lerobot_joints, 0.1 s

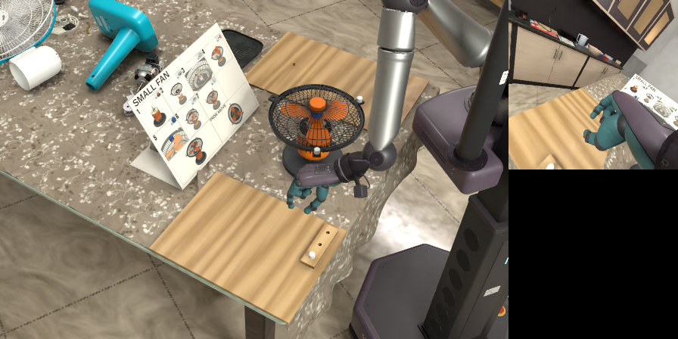R joints -73 51 29 119 42 -54 -23, 48 508 189, 1 31 -95, 49 83 27, 13, tips 15 27 124, 15 67 125, 6 43 74, -10 40 66, -21 39 59. Torso joints 790. Base. Camera -839 946 1391, 64 -23 -74, -35 -94 -1
{"j1.pos": -73.3, "j2.pos": 50.6, "j3.pos": 29.5, "j4.pos": 118.7, "j5.pos": 41.8, "j6.pos": -53.8, "j7.pos": -22.6, "grip.pos": 13, "thumb_x.pos": 14.9, "thumb_y.pos": 27.2, "thumb_z.pos": 124.4, "index_x.pos": 15.5, "index_y.pos": 66.7, "index_z.pos": 125.1, "middle_x.pos": 6.1, "middle_y.pos": 43.3, "middle_z.pos": 73.9, "ring_x.pos": -9.7, "ring_y.pos": 40.5, "ring_z.pos": 66.3, "little_x.pos": -21.3, "little_y.pos": 38.9, "little_z.pos": 59.5, "t1.pos": 789.8, "forward.pos": 0.0, "left.pos": 0.0, "turn_left.pos": 0.0}

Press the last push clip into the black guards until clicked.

{"j1.pos": -78.2, "j2.pos": 57.7, "j3.pos": 28.1, "j4.pos": 112.6, "j5.pos": 51.6, "j6.pos": -50.6, "j7.pos": -29.7, "grip.pos": 13, "thumb_x.pos": 14.8, "thumb_y.pos": 27.3, "thumb_z.pos": 124.3, "index_x.pos": 15.4, "index_y.pos": 66.2, "index_z.pos": 125.0, "middle_x.pos": 5.9, "middle_y.pos": 44.1, "middle_z.pos": 74.0, "ring_x.pos": -9.7, "ring_y.pos": 40.7, "ring_z.pos": 65.7, "little_x.pos": -20.9, "little_y.pos": 39.0, "little_z.pos": 59.2, "t1.pos": 789.8, "forward.pos": 0.1, "left.pos": 0.0, "turn_left.pos": 0.0}
